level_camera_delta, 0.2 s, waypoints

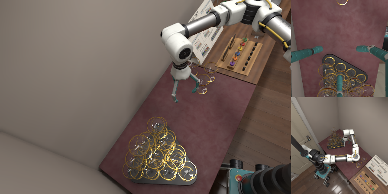R 25 760 486, -1 100 0, 46 0 -89, 94, tips 0 -53 199, 46 27 200, -46 27 200. Base. Camera 1069, -17 83 53, 98 20 0

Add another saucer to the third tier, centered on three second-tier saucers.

R530540550500501499501t500500500i500500500m500500500 B500500500
